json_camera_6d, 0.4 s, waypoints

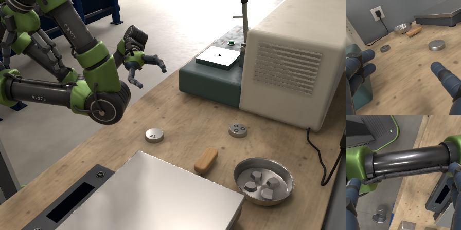R -366 -137 828, -1 81 58, 98 12 -15, 126, tips 0 -75 146, 12 74 147, -12 74 147. L -77 -137 1129, 56 58 -59, -78 62 -13, 83, tips 0 51 146, 12 -50 147, -12 -50 147. Camera 1541, -2 -82 -58
{"right": {"position": [-0.366, -0.137, 0.828], "rotation": [0.185, -0.569, 0.801, 0.983, 0.116, -0.145], "gripper": 0.126, "thumb": [0.000, -0.075, 0.146], "index": [0.012, 0.074, 0.147], "middle": [-0.012, 0.074, 0.147]}, "left": {"position": [-0.077, -0.137, 1.129], "rotation": [-0.291, -0.535, -0.793, -0.775, 0.617, -0.132], "gripper": 0.083, "thumb": [0.000, 0.051, 0.146], "index": [0.012, -0.050, 0.147], "middle": [-0.012, -0.050, 0.147]}}

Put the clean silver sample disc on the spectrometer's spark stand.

{"right": {"position": [-0.367, -0.135, 0.827], "rotation": [0.189, -0.569, 0.801, 0.982, 0.118, -0.148], "gripper": 0.126, "thumb": [0.000, -0.075, 0.146], "index": [0.012, 0.074, 0.147], "middle": [-0.012, 0.074, 0.147]}, "left": {"position": [-0.062, -0.013, 1.002], "rotation": [0.021, -0.431, -0.902, -0.872, 0.434, -0.227], "gripper": 0.084, "thumb": [0.000, 0.051, 0.146], "index": [0.012, -0.050, 0.147], "middle": [-0.012, -0.050, 0.147]}}
